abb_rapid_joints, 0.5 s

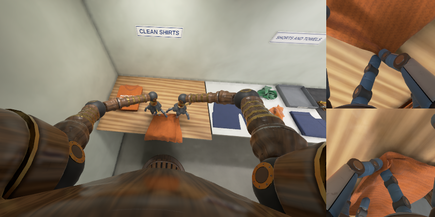R joints 27 65 -125 78 71 -52 -103, 610 -99 871, -3 4 -100, -97 23 4, 1, tips 0 -8 179, 115 0 177, -4 13 181, -116 0 177. L joints 38 51 -108 78 55 -68 40, 612 128 870, -3 -3 -100, -97 23 3, 0, tips 0 8 182, 116 0 177, 2 -10 184, -116 0 177. Torso joints 646. Base. Head 5 60. Camera 105 6 1873, 49 4 -87, 9 -100 0
T_ROB_R: MoveAbsJ [26.9,65.3,-125.0,77.8,71.3,-51.8,-102.7], vmax, fine, tool0;
T_ROB_R: g_MoveTo 1.3;
T_ROB_R: Set_thumb [0.0,-8.1,179.3];
T_ROB_R: Set_index [115.4,0.0,177.3];
T_ROB_R: Set_middle [-3.8,12.8,180.8];
T_ROB_R: Set_ring [-115.7,0.0,177.1];
T_ROB_L: MoveAbsJ [38.5,50.6,-108.3,78.4,54.6,-68.2,39.7], vmax, fine, tool0;
T_ROB_L: g_MoveTo 0.0;
T_ROB_L: Set_thumb [0.0,8.3,181.6];
T_ROB_L: Set_index [115.7,0.0,177.2];
T_ROB_L: Set_middle [1.8,-10.1,183.6];
T_ROB_L: Set_ring [-115.6,0.0,176.6];
Set_torso [645.9];
Set_base [0.0,0.0,0.0];
Set_head [4.9,60.0];

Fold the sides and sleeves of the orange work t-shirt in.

T_ROB_R: MoveAbsJ [26.1,64.8,-124.2,75.4,73.1,-52.1,-105.1], vmax, fine, tool0;
T_ROB_R: g_MoveTo 0.0;
T_ROB_R: Set_thumb [0.0,17.0,161.9];
T_ROB_R: Set_index [115.3,0.0,177.3];
T_ROB_R: Set_middle [0.0,-26.7,151.9];
T_ROB_R: Set_ring [-115.6,0.0,177.2];
T_ROB_L: MoveAbsJ [36.9,50.6,-107.0,75.8,56.1,-68.1,38.0], vmax, fine, tool0;
T_ROB_L: Set_thumb [0.0,-22.4,161.0];
T_ROB_L: Set_index [115.4,0.0,177.4];
T_ROB_L: Set_middle [-0.3,34.7,151.5];
T_ROB_L: Set_ring [-115.2,0.0,176.7];
Set_base [-0.2,-0.1,0.0];
